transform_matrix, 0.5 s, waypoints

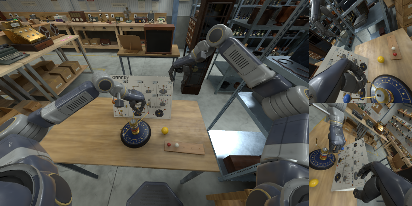R 582 -99 1173, 0 0 -100, 45 89 0, 38, tips 15 20 124, 24 73 125, 6 73 125, -10 40 66, -21 39 60. L 472 105 1051, 0 0 -100, -49 87 0, 2, tips 15 -38 124, 24 -53 126, 6 -57 125, -10 -40 66, -22 -39 60. Base. Camera 115 4 1483, 69 3 -73, 4 -100 0
right matrix: -0.891 0.453 0.002 0.582 0.453 0.891 -0.003 -0.099 -0.003 -0.002 -1.000 1.173; gripper: 0.038; thumb: 0.015 0.020 0.124; index: 0.024 0.073 0.125; middle: 0.006 0.073 0.125; ring: -0.010 0.040 0.066; little: -0.021 0.039 0.060
left matrix: -0.871 -0.491 0.000 0.472 -0.491 0.871 0.000 0.105 0.000 0.000 -1.000 1.051; gripper: 0.002; thumb: 0.015 -0.038 0.124; index: 0.024 -0.053 0.126; middle: 0.006 -0.057 0.125; ring: -0.010 -0.040 0.066; little: -0.022 -0.039 0.060
base: 0.000 0.000 0.000

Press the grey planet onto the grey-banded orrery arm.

right matrix: -0.891 0.454 0.002 0.582 0.454 0.891 -0.003 -0.099 -0.003 -0.001 -1.000 1.172; thumb: 0.015 0.019 0.124
left matrix: -0.871 -0.491 0.000 0.471 -0.491 0.871 0.000 0.105 0.000 0.000 -1.000 1.044; gripper: 0.000; thumb: 0.016 -0.051 0.122; index: 0.022 -0.045 0.124; middle: 0.006 -0.049 0.123; ring: -0.010 -0.040 0.064; little: -0.021 -0.039 0.058
